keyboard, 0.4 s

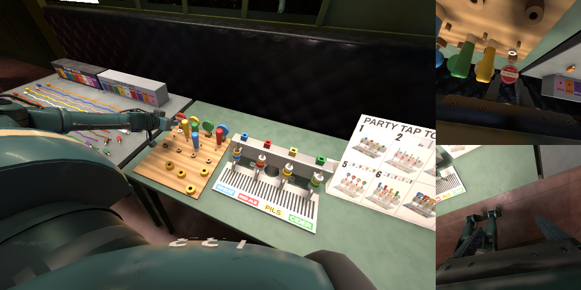R 460 202 -36, 0 100 0, 85 0 -52, 110. L -205 480 626, 34 58 74, -91 0 42, 31. Base. Head 32 45. Camera 586, 0 71 71, 100 0 0

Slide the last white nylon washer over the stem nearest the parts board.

L> a1 f17 s1
